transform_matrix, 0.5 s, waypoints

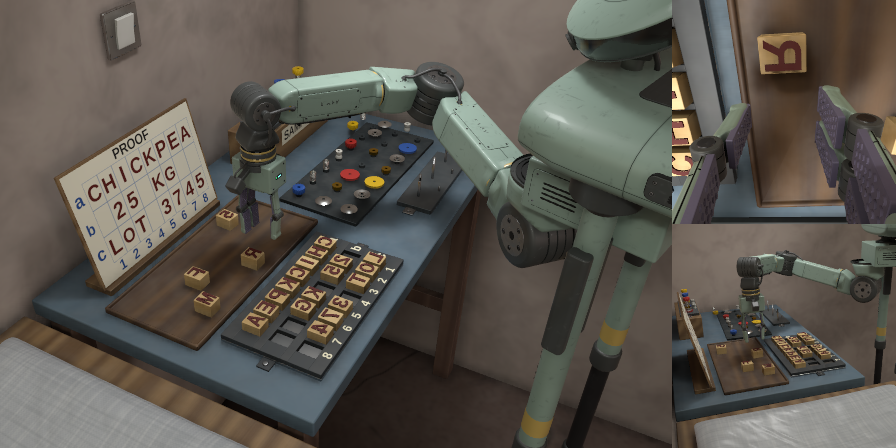R 683 198 75, -1 0 -100, 98 21 -1, 46. Base. Camera -145 913 852, 54 -61 -58, -74 -68 2
matrix: -0.209 0.978 -0.011 0.683 0.978 0.209 0.001 0.198 0.003 -0.010 -1.000 0.075; gripper: 0.046
base: 0.000 0.000 0.000

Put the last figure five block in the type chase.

matrix: -0.182 0.983 0.000 0.794 0.983 0.182 -0.002 0.188 -0.002 0.000 -1.000 0.070
